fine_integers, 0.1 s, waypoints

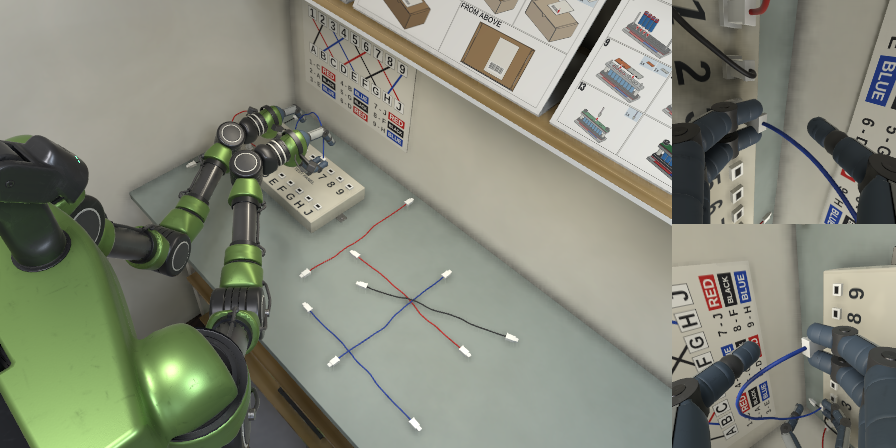R 708 277 202, 81 -1 -59, -59 1 -81, 38, tips 0 -28 145, 12 27 147, -12 27 147. L 781 487 103, 77 2 -63, 63 1 77, 36, tips 0 28 146, 12 -25 146, -12 -25 146. Base. Camera 4 -576 1218, 43 49 -76, 75 -66 0
70805,27687,20243,-16417,16710,-8540,3760,0,-2804,14537,1151,2659,14677,-1152,2675,14664,78150,48705,10302,16810,17171,8224,3612,0,2784,14557,1152,-2533,14650,-1152,-2542,14634,0,0,0

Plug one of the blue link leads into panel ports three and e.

70886,27769,20148,-16417,16711,-8540,3714,0,-2783,14603,1152,2756,14677,-1152,2650,14661,78138,48681,10141,16821,17176,8221,3588,0,2765,14572,1151,-2542,14641,-1151,-2546,14619,-14,67,2
